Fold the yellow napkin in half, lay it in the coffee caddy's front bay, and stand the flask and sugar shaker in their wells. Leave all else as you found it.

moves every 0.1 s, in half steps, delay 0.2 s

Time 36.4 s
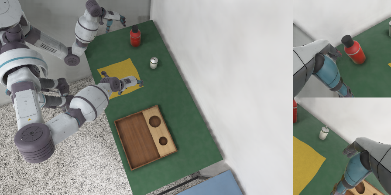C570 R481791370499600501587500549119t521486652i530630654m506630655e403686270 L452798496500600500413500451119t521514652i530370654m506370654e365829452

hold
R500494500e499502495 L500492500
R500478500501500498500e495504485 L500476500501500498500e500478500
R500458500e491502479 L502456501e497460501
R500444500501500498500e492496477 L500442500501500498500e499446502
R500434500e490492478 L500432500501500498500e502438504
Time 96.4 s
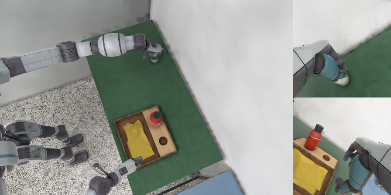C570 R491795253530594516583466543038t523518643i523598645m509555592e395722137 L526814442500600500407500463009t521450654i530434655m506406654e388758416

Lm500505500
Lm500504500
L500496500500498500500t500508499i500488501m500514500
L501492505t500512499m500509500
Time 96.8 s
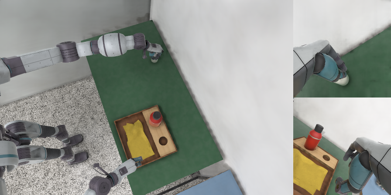C570 R491795253530594516583466543038t523518643i523598645m509555592e395722137 L526814442500600500407500463007t521450654i530434655m506411654e388758416

L503484511500494500500t500514500i500487499m500502500
L503474518500490500500t500513500i500489499m500493500
L503474527500486500500t500512500i500489499m500490500
L504480537500480500500t500512500i500489500m500489500
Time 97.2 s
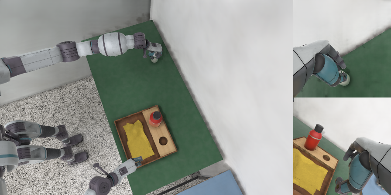C570 R491795253530594516583466543038t523518643i523598645m509555592e395722138 L526812443500600500408500461018t521461653i530423655m506422654e388757416

L506488542500474500500t500511500i500489500m500489500
L507494543500472500500t500511500i500489500m500489500
L508500539502476501500t500511500i500489500m500490500
L506500529502482501500t500511500i500489500m500490500
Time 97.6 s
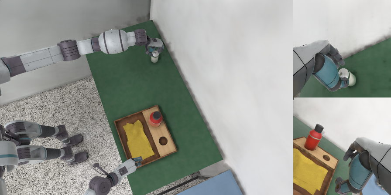C570 R490795253530594516583466543038t523518643i523598645m509555592e395722137 L527808450500600499414500449046t521475653i530409655m506408654e391753415

L503500515502490501500t500512500i500489500m500489500
L500500507503496499500t500512500i500489500m500489500
Lt500510500i500491500m500490500
hold
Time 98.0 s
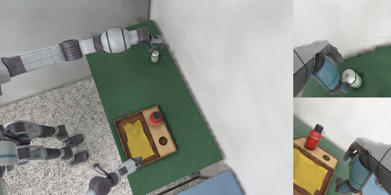C570 R491795253530594516583466543038t523518643i523598645m509555592e395722137 L528808457500600499422499438074t521489653i530394655m506395654e395749413

L500498500500500500500
hold
L500504500t500495500i500503500m500503500
L500514500t500494500i500505500m500505500
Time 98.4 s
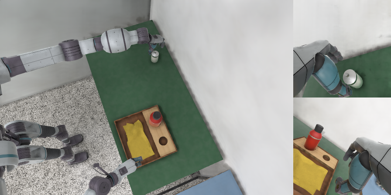C570 R491795253530594516583466543038t523518643i523598645m509555592e395722137 L528808457500600500422500437093t521499653i530385655m506385654e395749413

L501528498t500494500m500505500
L501544498t500494500i500505500m500505500
L503556499t500495500i500505500m500505500
L503560499t500495500i500505500m500505500
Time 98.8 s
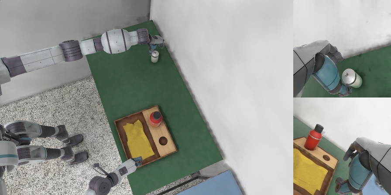C570 R490795253530594516583466543038t523518643i523598645m509555592e395722137 L528810457500600500422500437083t521494653i530390655m506389654e396750412

L501552498t500495500i500505500m500505500
L499538502t500496500i500505500m500505500
L500522500t500496500i500505500m500505500
L500508500t500496500i500505500m500505500
